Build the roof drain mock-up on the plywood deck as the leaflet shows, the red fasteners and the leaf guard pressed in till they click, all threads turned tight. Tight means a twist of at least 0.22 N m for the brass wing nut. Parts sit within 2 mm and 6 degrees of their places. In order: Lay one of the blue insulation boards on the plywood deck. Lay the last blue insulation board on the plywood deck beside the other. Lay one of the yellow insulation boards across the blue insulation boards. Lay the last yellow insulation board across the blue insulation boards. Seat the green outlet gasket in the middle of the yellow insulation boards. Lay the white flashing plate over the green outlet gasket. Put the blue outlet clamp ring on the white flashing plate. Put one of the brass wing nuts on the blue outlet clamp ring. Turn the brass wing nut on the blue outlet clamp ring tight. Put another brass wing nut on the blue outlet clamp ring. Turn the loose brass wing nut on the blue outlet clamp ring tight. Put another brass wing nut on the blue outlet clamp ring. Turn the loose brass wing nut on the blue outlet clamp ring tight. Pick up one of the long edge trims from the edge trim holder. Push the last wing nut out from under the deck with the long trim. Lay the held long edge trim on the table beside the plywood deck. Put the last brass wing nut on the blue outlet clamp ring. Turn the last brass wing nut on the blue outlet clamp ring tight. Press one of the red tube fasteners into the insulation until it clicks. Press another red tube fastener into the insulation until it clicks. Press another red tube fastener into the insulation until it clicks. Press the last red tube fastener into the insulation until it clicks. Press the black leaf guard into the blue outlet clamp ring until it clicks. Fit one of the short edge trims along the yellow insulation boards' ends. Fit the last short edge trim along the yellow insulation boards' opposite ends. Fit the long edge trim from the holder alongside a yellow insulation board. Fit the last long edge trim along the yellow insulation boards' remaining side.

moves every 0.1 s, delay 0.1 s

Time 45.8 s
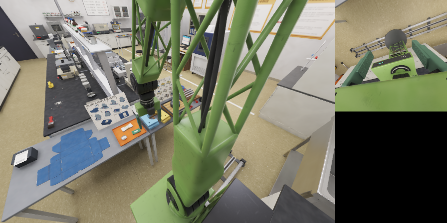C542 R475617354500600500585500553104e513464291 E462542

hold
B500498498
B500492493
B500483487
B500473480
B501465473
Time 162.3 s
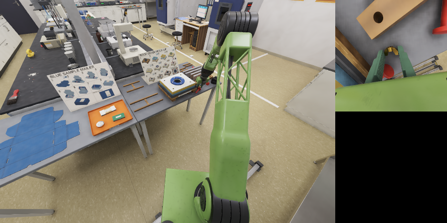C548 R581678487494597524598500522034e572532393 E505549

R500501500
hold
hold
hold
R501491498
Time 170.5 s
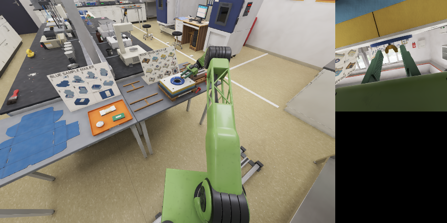C549 R534645486423543452552498415043e570567413 E505549

R502504504512509458500
R505506506514511456500
R505504507517511458500
R505502508518512460500
R504500511518513464460
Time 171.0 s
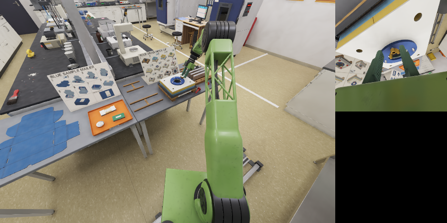C548 R537647488471594480528489405036e553536398 E505549

R503499513517512470500
R498503514514509482500
R495508513510506492500
R498510506
R501509498
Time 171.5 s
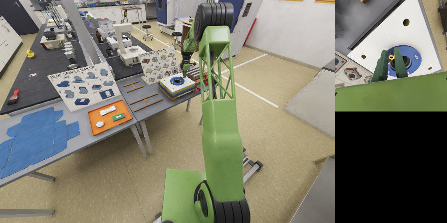C548 R539648486501600495516495401013e543526391 E505549

R495508493
R485507487
R474503491
R474501501
R479501514
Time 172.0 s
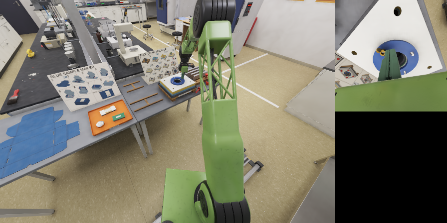C548 R532650481500600500514500401000e539522386 E505549

R489501523
R503501525
R516501520
R525500507
R526501495
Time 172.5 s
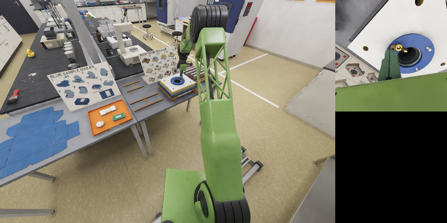C548 R533650491500600500514500401000e540528391 E505549

R519500482
R506500475
R492500475
R481500483
R475501496
